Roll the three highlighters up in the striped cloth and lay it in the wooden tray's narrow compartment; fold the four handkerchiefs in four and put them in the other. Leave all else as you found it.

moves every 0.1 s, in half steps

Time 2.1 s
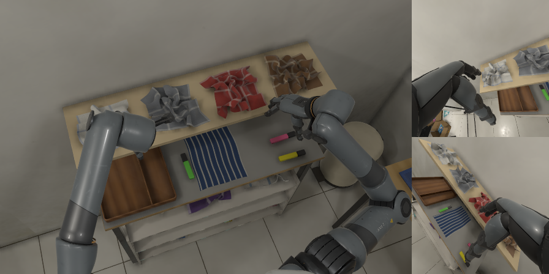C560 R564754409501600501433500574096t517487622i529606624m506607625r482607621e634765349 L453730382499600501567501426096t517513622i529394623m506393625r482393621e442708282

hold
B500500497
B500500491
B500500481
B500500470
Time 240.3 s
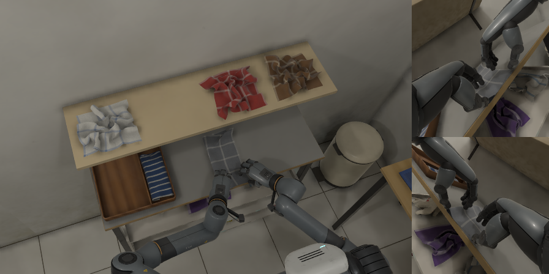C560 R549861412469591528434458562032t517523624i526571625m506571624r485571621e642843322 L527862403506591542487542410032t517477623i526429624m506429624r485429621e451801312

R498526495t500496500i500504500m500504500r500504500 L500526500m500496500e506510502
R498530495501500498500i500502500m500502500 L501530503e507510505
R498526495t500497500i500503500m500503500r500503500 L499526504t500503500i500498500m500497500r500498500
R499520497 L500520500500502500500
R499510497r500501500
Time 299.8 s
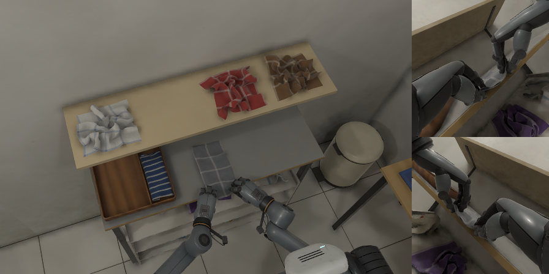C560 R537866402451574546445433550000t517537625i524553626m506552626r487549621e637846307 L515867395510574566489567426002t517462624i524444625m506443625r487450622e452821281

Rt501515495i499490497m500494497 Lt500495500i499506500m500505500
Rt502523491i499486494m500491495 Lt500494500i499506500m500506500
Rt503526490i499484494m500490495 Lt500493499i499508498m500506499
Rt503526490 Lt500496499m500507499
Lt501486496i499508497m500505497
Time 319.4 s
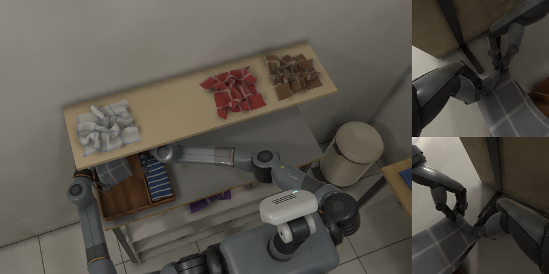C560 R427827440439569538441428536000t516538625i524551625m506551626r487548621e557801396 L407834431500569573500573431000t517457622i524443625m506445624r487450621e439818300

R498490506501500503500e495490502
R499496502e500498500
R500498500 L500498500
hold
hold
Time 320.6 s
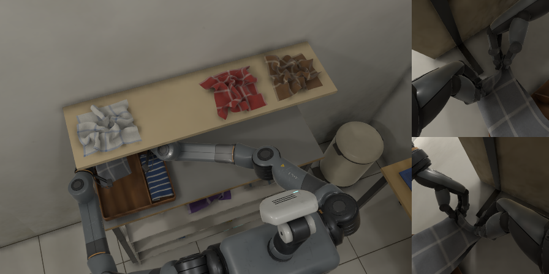C560 R428828442440570538441429538000t516538625i524551625m506551626r487548621e558798398 L408835435500570571501571430000t517457622i524443625m506445624r487450621e438817303

R506534506496500494500e494498498 L504526514494500500500
R501538503498500495500e490498492 L502536505496500501500
R500538500498500495500e487498489 L502540501496500501500
R500538500498500495500e488498487 L502540501494500500500
R502536494496502494500e490498492 L501536496491500501500
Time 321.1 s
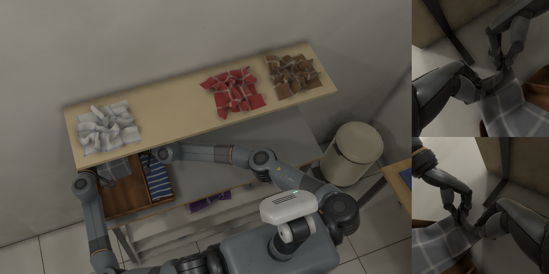C560 R429839442443574536437433540000t516538625i524551625m506551626r487548621e555798396 L409845436500574567501567426000t517457622i524443625m506445624r487450621e439819307

R503532486494502494500e495496496 L501530490491502501500
R504528478494502492500e500496500 L502524482491502501500
R506524470494502492500e504496506 L504520478490504499500
R507524468494502492500 L506518477490504499500
R508524471497502490500 L506516477489504500500
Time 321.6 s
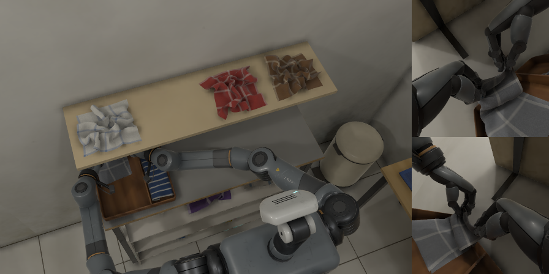C560 R430847435450580533433440544000t516538625i524551625m506551626r487548621e555797396 L410852431502580560498560420000t517457622i524443625m506445624r487450621e438816304

R509526469495500490500 L507518475489502500500
R508526471494500492500 L505516474489502500500
R508528471494502492500 L505516474489502500500
R507528468494502492500 L504516476489504500500t501493498
R508526471494502492500 L505516474491504501500t501491497i499508497m500503499
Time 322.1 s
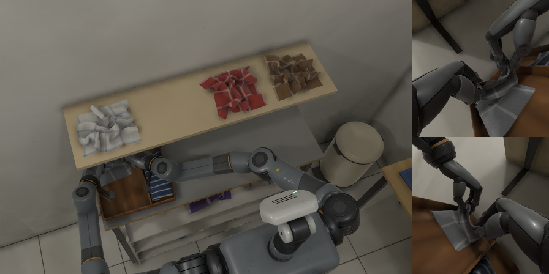C560 R433855427457585529430448548000t516538625i524551625m506551626r487548621e555798396 L411857424503586552496552415000t517457622i524443625m506445624r487450621e435811299

R507524473494500492500 L505514474491502501500t501489496
R506520477496500492500 L505512479492502499500t501487495i499510496m500504498
R506514483496502494500 L503506486494502500500t502485494i499511495
R505508491 L500502494t502484493i499512495m500505498
R503502499501500498500
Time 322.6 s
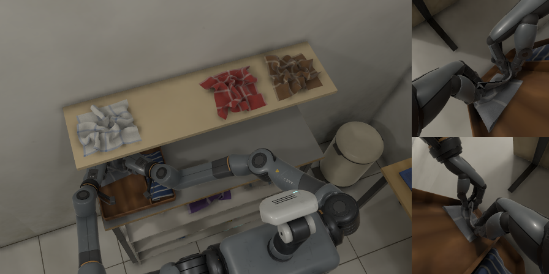C560 R434859422461588526428453550000t516538625i524552625m506551626r487548621e555798396 L413859420503588547494547412000t517457622i524443625m506445624r487450621e433807296

hold
hold
L498498499
R503498497 L499498496 B502500500
R505498491 L501498492 B505500500
R507500487 L501498485 B508500500
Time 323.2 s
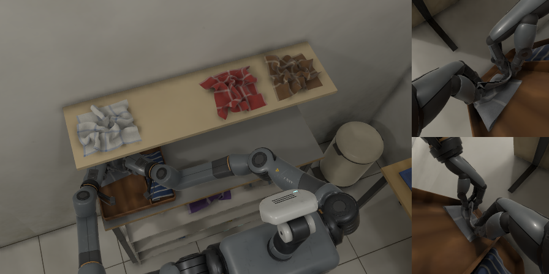C560 R434859422461588527427453550000t516538625i524552625m506551626r487548621e555798397 L413859419503588547494547412000t517457622i524443625m506445624r487450621e433807296

R508500484 L504498482 B511500500
R510500478 L505498479 B513500500
R510500478 L506498477 B513500500
R509500480 L505498479 B512500500
R509498480 L505498480 B511500500
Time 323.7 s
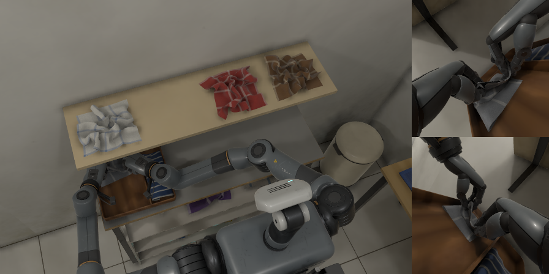C560 R434859423461588527427453550000t516538625i524552625m506551626r487548621e555798405 L413860420503588547494547412000t517457622i524443625m506445624r487450621e432806296

R506498483 L503498484 B509500500
R503500491 L501496490 B505500500
hold
R503498499
hold
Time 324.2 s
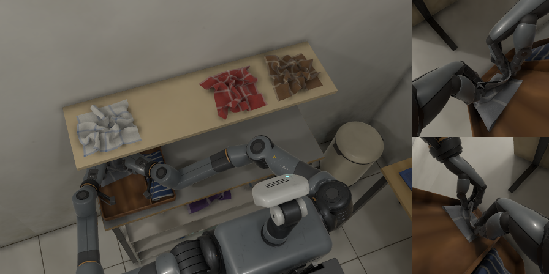C560 R434859422461588527427453550000t516538625i524552625m506551626r487548621e555798408 L413859419503588547494547412000t517457622i524443625m506445624r487450621e432806296

hold
R499500502 L499500502
R498492506501500503500 L499494504
R499484510 L497488508504498499500
R496476518503498503500 L497482516506498500500
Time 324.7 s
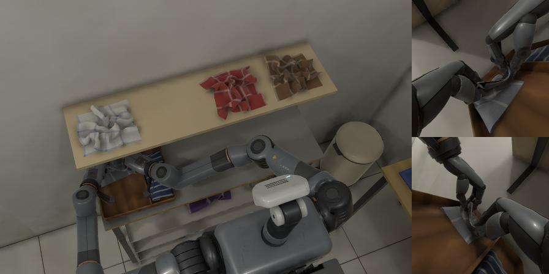C560 R434857423460588527428452550000t516538625i524552625m506551626r487548621e555798408 L413858420503588548495548412000t517457622i524443625m506445624r487450621e432806296

R493470525504498506500 L495480521506498500500t501490497i499509497m500503499
R492468529504498508500 L494478523508498501500t500495498i499506498m500502499
R491470526504498508500 L495480521508496501500
R491472526504500506500 L494480523508496501500
R491474531504500506500e497490501 L493482525509498499500
